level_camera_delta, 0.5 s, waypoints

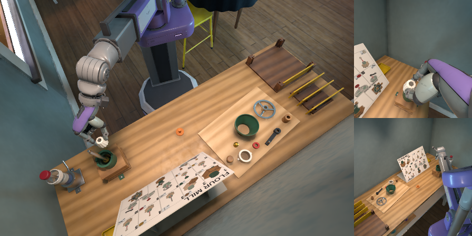R -300 551 183, 22 91 -34, -84 0 -55, 3, tips 17 30 122, 16 64 123, 7 32 70, -8 29 65, -17 31 57. Base. Camera 843, -7 91 42, 100 8 0

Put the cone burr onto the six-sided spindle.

R444494476500502500497t501520493i503482496m500500500r500501499l501500501 B500500500
